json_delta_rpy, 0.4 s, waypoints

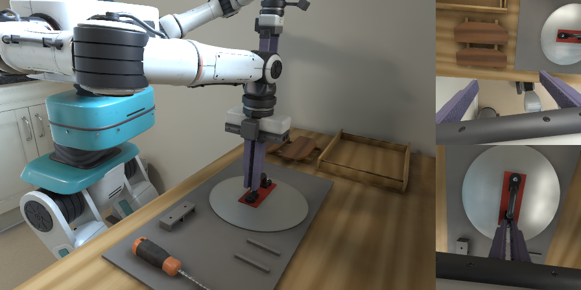R 481 -59 81, 0 0 -100, 98 -20 0, 8. L 431 256 275, 0 0 -100, 0 -100 0, 128. Base. Camera 600 -634 416, -31 87 -39, 94 35 3

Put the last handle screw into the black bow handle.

{"right": {"position": {"x": -0.1, "y": -0.4, "z": -8.8}, "rotation": {"roll": 0.3, "pitch": -0.3, "yaw": -0.4}, "grip": 0.00}, "left": {"position": {"x": 0.1, "y": 0.4, "z": -0.2}}, "base": {"forward": 0.0, "left": 0.1, "turn_left": 0.0}}
